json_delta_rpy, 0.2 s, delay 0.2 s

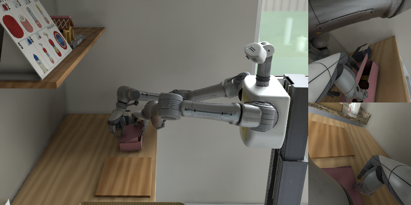R 765 -85 906, -18 -2 -98, 64 76 -13, 3, tips 17 38 133, 16 68 135, 7 47 80, -11 43 71. L 667 -141 922, 16 -17 -97, -67 71 -24, 40, tips 12 -12 134, 16 -89 136, 7 -47 79, -10 -44 70. Base. Camera 402 1596 1784, 10 -92 -37, -99 -10 -1

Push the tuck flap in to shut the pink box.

{"right": {"grip": 0.12}, "left": {"position": {"x": -6.9, "y": -0.7, "z": -3.7}, "rotation": {"roll": 1.4, "pitch": 1.2, "yaw": 0.3}, "grip": 0.09, "thumb": {"thumb_x": 1.9, "thumb_y": -2.0, "thumb_z": -0.1}, "index": {"index_x": 0.1, "index_y": 3.2, "index_z": -0.5}, "middle": {"middle_x": 0.0, "middle_y": -0.1, "middle_z": -2.6}, "ring": {"ring_x": 0.0, "ring_y": 0.0, "ring_z": -1.2}}}
